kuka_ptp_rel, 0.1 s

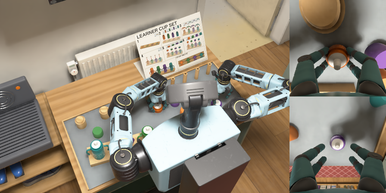R joints 110 100 -127 125 -103 78 -62, 327 -399 95, 0 0 -100, 0 -100 0, 60, tips 19 -38 131, 19 38 131, -19 38 131, -19 -38 131. L joints 83 -14 -116 53 -81 67 -33, 462 -106 30, 0 0 -100, -18 -98 0, 39, tips 19 27 130, 19 -28 131, -19 -29 131, -19 27 131. Torso joints 623. Base. Camera -359 343 1403, 54 -25 -81, -45 -89 -3

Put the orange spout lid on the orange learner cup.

L: PTP_REL {A1 0.25, A2 0.10, A3 0.10, A4 0.28, A5 0.09, A6 0.17, A7 0.36}
L: GRIP(22.9)
